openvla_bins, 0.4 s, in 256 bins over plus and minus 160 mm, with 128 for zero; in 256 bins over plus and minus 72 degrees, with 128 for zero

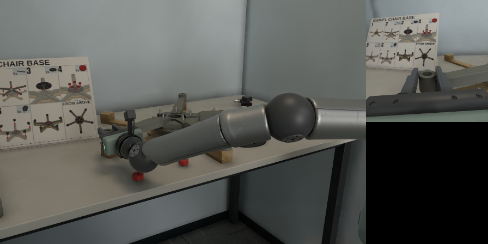R -222 24 1050, -57 -28 77, 82 -22 52, 35. Camera 427, 1 -95 -30

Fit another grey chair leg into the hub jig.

128 133 129 128 128 128 58
